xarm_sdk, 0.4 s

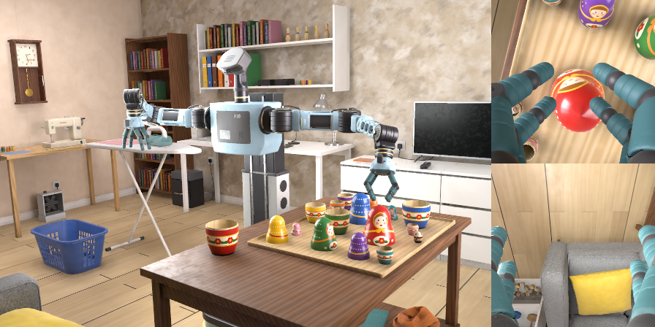R 391 -337 1065, 0 0 -100, 0 100 0, 112, tips 19 -66 131, 19 66 131, -19 66 131, -19 -66 131. L 214 741 934, 39 11 -91, 26 -96 0, 33, tips 19 25 131, 19 -25 131, -19 -24 131, -19 25 131. Base. Camera 1738 1426 1339, -76 -63 -17, -64 77 -3
right.set_servo_cartesian([390.5, -337.0, 1065.0, -180.0, -0.1, 180.0])
right.set_gripper_position(850)
right.move_thumb(18.6, -65.9, 131.2)
right.move_index(18.6, 65.7, 131.2)
right.move_middle(-18.6, 65.7, 131.2)
right.move_ring(-18.6, -65.7, 131.2)
left.set_servo_cartesian([213.9, 740.8, 934.5, 179.9, -24.0, 15.3])
left.set_gripper_position(252)
left.move_thumb(18.6, 24.8, 130.9)
left.move_index(18.6, -24.5, 130.8)
left.move_middle(-18.6, -24.4, 131.0)
left.move_ring(-18.6, 24.5, 131.0)
base.move(0.0, 0.0, 0.0)

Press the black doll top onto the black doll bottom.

right.set_servo_cartesian([390.6, -337.1, 1065.0, -180.0, -0.1, 180.0])
left.set_servo_cartesian([213.8, 740.7, 934.1, 179.9, -24.0, 15.4])
left.set_gripper_position(251)
left.move_index(18.6, -24.6, 130.8)
left.move_middle(-18.6, -24.5, 131.0)
left.move_ring(-18.6, 24.9, 130.9)
base.move(-43.7, -0.1, 1.4)
